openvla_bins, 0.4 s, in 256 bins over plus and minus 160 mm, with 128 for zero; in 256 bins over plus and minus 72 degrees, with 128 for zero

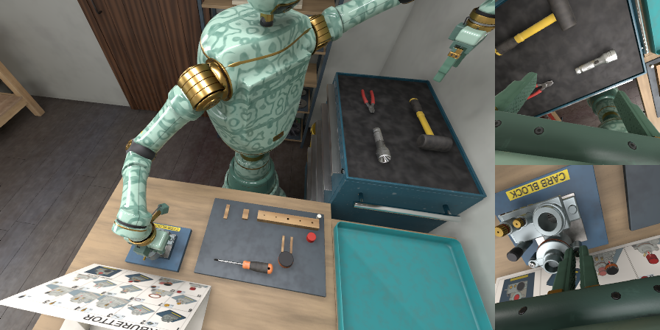R -283 266 747, 0 60 80, 97 19 -14, 8. L 596 -284 701, 0 60 80, -75 53 -40, 110. Base. Camera 867, 0 -60 -80

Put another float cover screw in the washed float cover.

128 128 127 128 176 192 0 128 128 128 128 128 128 255 128 128 128
